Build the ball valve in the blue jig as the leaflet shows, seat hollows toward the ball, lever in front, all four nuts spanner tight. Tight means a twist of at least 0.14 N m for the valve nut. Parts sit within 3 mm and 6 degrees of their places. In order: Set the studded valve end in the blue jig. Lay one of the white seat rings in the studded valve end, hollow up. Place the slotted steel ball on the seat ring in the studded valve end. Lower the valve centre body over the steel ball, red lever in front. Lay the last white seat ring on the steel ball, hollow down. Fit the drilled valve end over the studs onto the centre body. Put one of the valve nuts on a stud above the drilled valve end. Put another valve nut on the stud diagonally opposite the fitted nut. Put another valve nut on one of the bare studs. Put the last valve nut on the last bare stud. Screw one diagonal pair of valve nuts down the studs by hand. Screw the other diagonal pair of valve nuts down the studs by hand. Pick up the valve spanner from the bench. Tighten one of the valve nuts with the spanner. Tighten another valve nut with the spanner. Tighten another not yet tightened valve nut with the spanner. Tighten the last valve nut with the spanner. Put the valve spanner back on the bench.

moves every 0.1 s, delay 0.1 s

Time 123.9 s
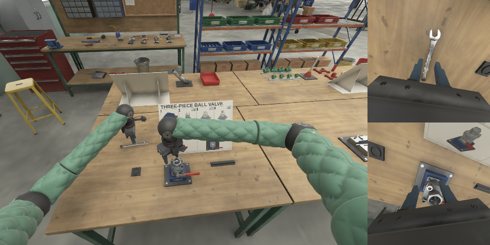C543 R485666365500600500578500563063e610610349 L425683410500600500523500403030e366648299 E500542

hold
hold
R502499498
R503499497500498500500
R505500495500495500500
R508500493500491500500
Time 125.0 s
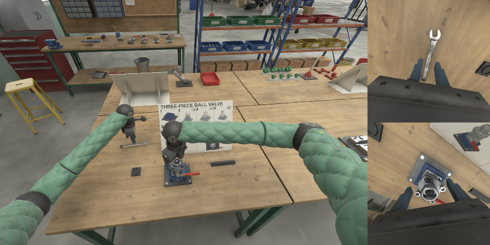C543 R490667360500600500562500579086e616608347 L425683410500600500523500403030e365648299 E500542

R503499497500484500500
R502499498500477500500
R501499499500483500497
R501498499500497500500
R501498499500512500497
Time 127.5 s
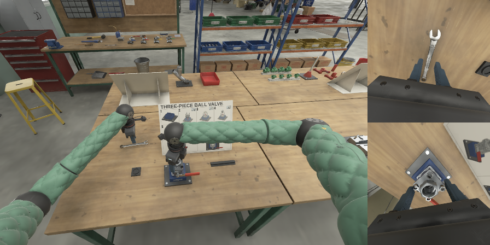C543 R492667359500600500544500590077e617605348 L425683410500600500523500403030e366648299 E500542

R501499499500548500500
R501499498500543500500
R501499498500532500506
R500500498500518500500
R501499499
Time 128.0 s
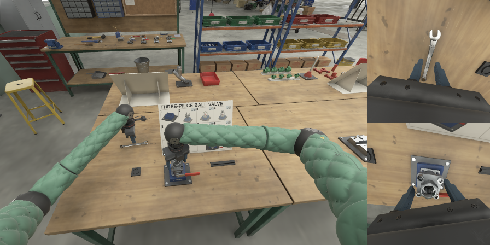C543 R492667359500600500591500541074e617613344 L424683410500600500523500403030e365648299 E500542

hold
R501499499500496500500
R501499499500477500500
R501498499500456500500
R501498499500446500500
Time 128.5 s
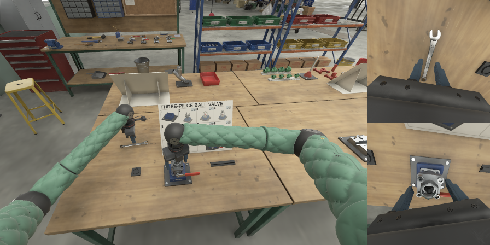C543 R492668359500600500587500549081e617612344 L424683410500600500523500403030e365648299 E500542

R501499499500447500500
R501499499500467500500
R501498499
hold
hold
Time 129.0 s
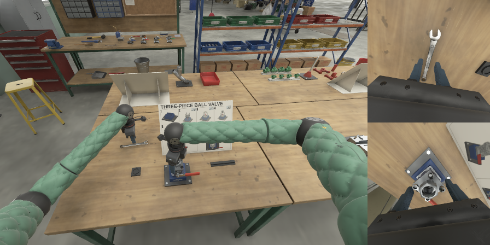C543 R492667359500600500536500593081e617603349 L425683410500600500523500403030e366648299 E500542

R501499499500501500497
R500499499500503500500
R500499499500513500500
R501498499500524500497
R501499499500538500500e500520491
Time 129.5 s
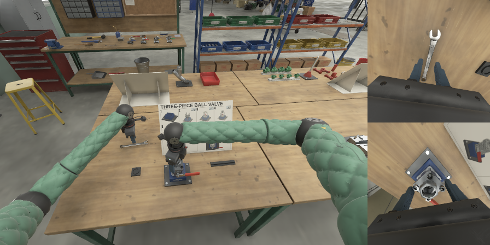C543 R492667359500600500544500590078e617604348 L424683410500600500523500403030e365648299 E500542

R501498498500548500500
R501499498500543500500
R501500498500531500505
R501499499501517500500
hold
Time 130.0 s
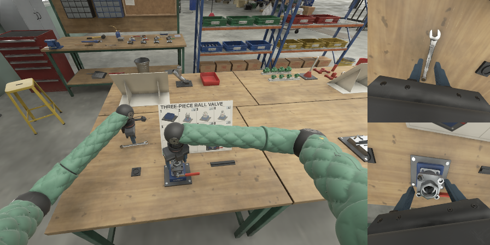C543 R492668359500600500591500540075e616614344 L424683410500600500523500403030e365648299 E500542

hold
R501499499500496500500
R501499499500476500500
R501499499500456500500
R501498499500446501500
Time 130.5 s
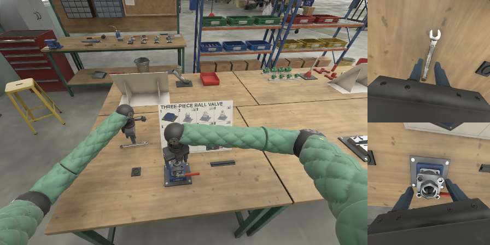C543 R492668359500600500587500549081e617612344 L424683410500600500523500403030e365648299 E500542

R501498499500449501497
R501498499500468500500
R500498499500492500500
R500499499500511500497
R501499499500524500500
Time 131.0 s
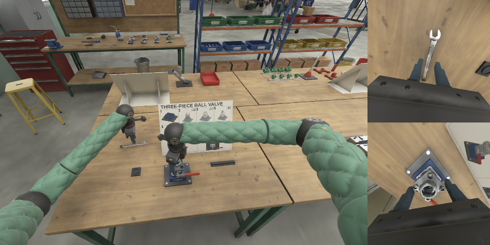C543 R492667359500600500538500593078e617604348 L424683410500600500523500403030e365648299 E500542

R501499498500539500497
R501499498500549500500
R501499498500543500500
R501499498500532500506
R501499497499517501500
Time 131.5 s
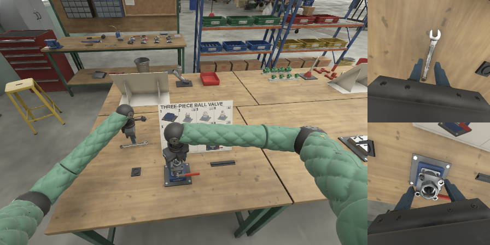C543 R492667359500600501586499550073e616611345 L424683410500600500523500403030e365648299 E500542

hold
R501499499500501500500
R500499500500497500500
R501499499500477500500
R501499499500456500500
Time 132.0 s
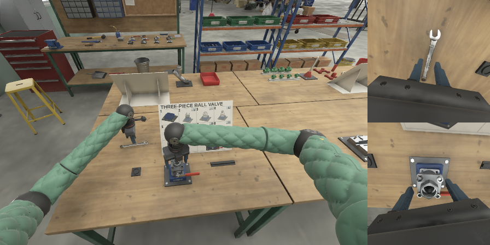C543 R492668359500600500592500538081e617614344 L424683410500600500523500403030e365648299 E500542

R501498499501446500500
R501498499500448500497
R501498499500469500500
R501499499500493501500
R501499498500511501497
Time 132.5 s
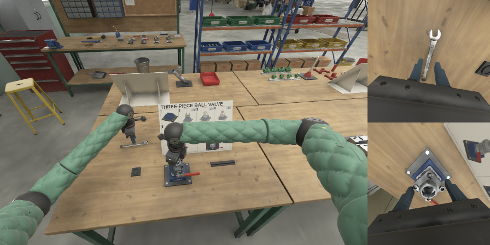C543 R492667359500600500538500593078e617603349 L424683410500600500523500403030e366648299 E500542

R501499499500524500500
R501499499500538500497
R500499498500549500500e498525489
R501499498500544500500
R501499498500533500506
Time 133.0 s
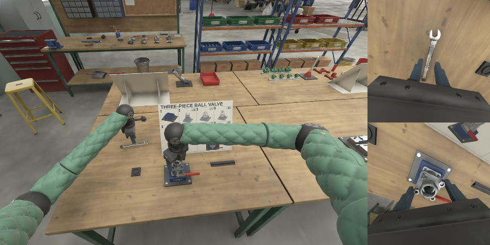C543 R492668359500600500578500563076e617610345 L424683410500600500523500403030e365648299 E500542

R500499498500517500500
R500499499
R501499499500501500500
R501499499500497500500
R501499499500477500500
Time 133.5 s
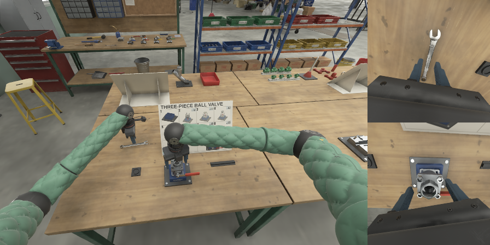C543 R492668359500600500593500536082e617614343 L424683410500600500523500403030e366648299 E500542

R501498499500456500500
R501498499500446500500
R501498499500448500497
R501498499500468501500
R501498499500492501500
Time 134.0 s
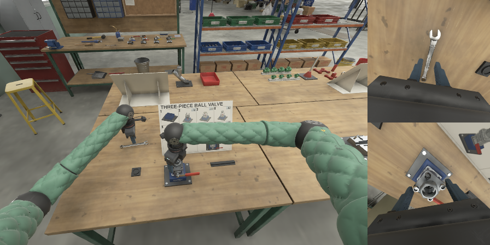C543 R492668359501600500545500589082e617605348 L424683410500600500523500403030e365648299 E500542

R501499499500512500497
R501499499500525500500
R501499498500538500497
R501499498500548500500
R501499498500544500500
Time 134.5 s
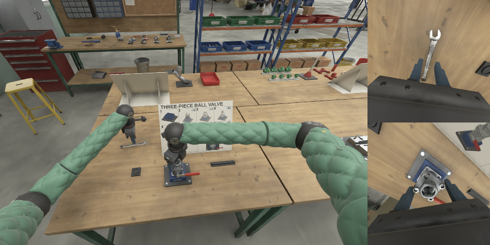C543 R492668359500600500565500576077e617608346 L425683410500600500523500403030e366648299 E500542

R501500498500531500506
R500500498500518500500
hold
hold
R501499499500496500500
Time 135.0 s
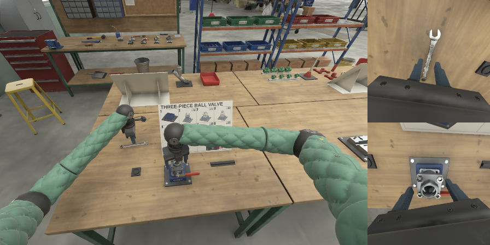C543 R492668359500600500593500536081e616614344 L424683410500600500523500403030e365648299 E500542

R501499499500477500500
R501498499500456501500
R501498499500446501500
R501498499500448500497
R501498499500469500500
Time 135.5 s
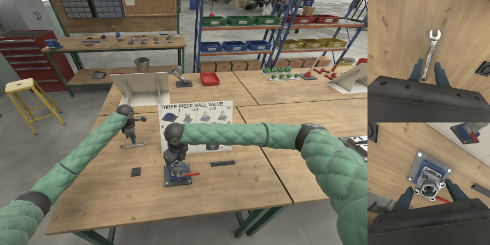C543 R492668359500600500561500579081e617607347 L424683410500600500523500403030e365648299 E500542

R501498499500492500500
R502499499500510500497
R501499499500524500500
R501499498500539500497
R501499498500549500500e498526489
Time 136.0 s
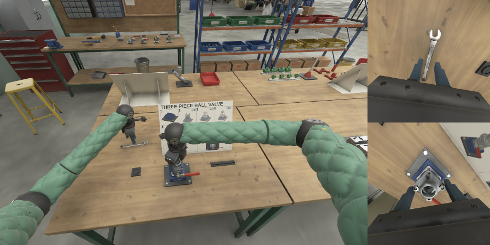C543 R492668359500600500552500585076e617605348 L425683410500600500523500403030e366648299 E500542

R501499498500543500500
R500500498500532500506
R500500498500517500500
R501499499500506500500
hold
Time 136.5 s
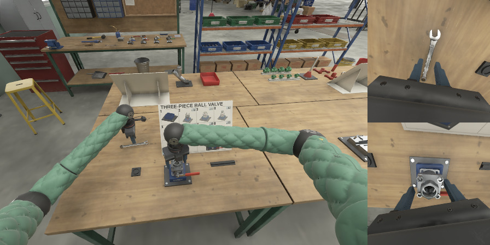C543 R492668359500600500593499537081e616614344 L424683410500600500523500403030e365648299 E500542

R501499499500496501500
R501499499500477501500
R501498499500456500500
R501498499500447500500
R501498499500448500500
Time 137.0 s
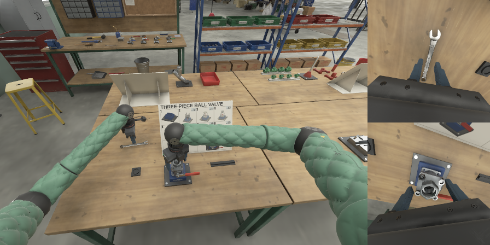C543 R492668359500600500576500565081e617610346 L424683410500600500523500403030e365648299 E500542

R501498499500467500500
R501498499500489500500
hold
hold
hold
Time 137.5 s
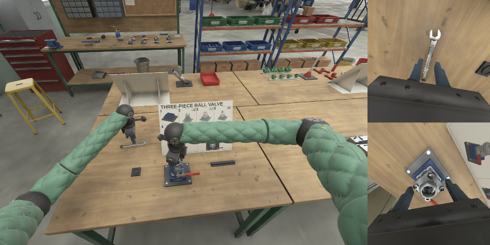C543 R492668359500600500536500593081e617603348 L424683410500600500523500403030e365648299 E500542

R500499499500501500497
R500499499500503500500
R501499499500512500497
R501499499500524500500
R501499498500539500497
R501499498500548500500
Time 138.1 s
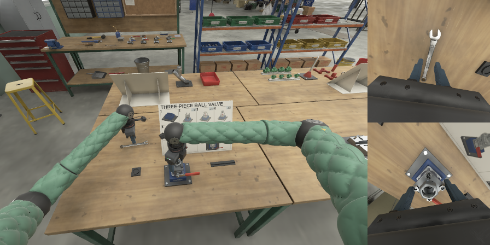C543 R492668359500600500553500585077e617606347 L425683410500600500523500403030e366648299 E500542

R501499498500543500500
R501499498500531500506
R501499498500517500500
hold
hold
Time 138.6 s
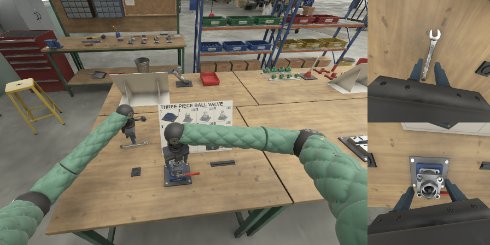C543 R492668359500600500593500537081e617614344 L424683410500600500523500403030e365648299 E500542

R501499499501496500500
R501499499501477500500
R501499499500456500500
R500498499500445501500
R501498499500449501497
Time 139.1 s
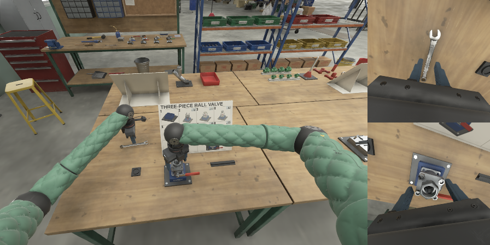C543 R492668359500600500576500565081e617609346 L424683410500600500523500403030e365648299 E500542

R501498499500469500500
R501499499500492500500
R501499498500511500497
R501499499500525500500
R501499499500539500497
